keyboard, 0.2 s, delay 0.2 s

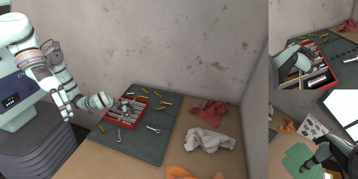R -203 256 315, 0 100 0, 68 0 -73, 81, tips 13 -10 103, 18 89 104, 3 90 105. L -42 589 636, 50 84 -21, -35 -2 -94, 22, tips 12 -22 104, 20 -57 106, 5 -56 105. Camera 1439, -2 56 83, 100 4 0

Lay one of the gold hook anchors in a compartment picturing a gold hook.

L> d5 r5 w9 i1 j1
